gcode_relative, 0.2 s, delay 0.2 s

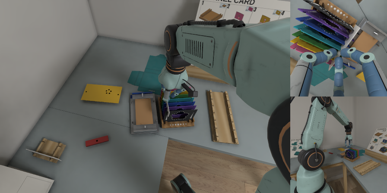R 391 -146 138, 0 -1 -100, 52 86 0, 10, tips 0 -13 146, 11 7 146, -11 7 146. Base. Camera 168 127 638, 45 -32 -83, -58 -81 0

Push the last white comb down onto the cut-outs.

G91 G1 X0.0 Y0.0 Z0.0 A0.0 B0.0 C0.0 S10.4
